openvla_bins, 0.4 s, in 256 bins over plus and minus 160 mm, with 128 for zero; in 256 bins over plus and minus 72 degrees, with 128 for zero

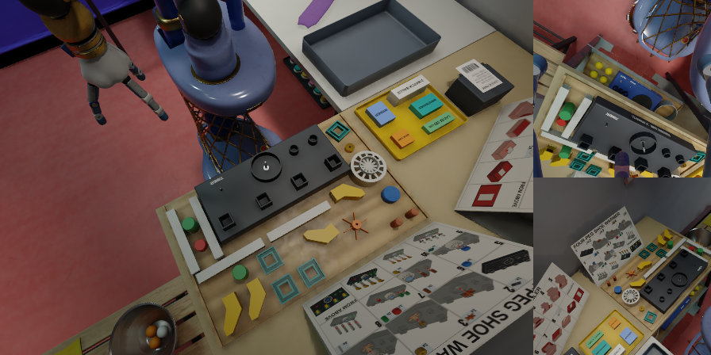R -303 -172 602, 6 39 92, 85 -51 16, 142, tips 0 -82 147, 71 41 147, -71 41 147. Base. Camera 726, -6 -40 -92

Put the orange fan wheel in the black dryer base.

128 128 128 128 128 128 255 128 128 128 128 128 128 128 128 128 174 143 124
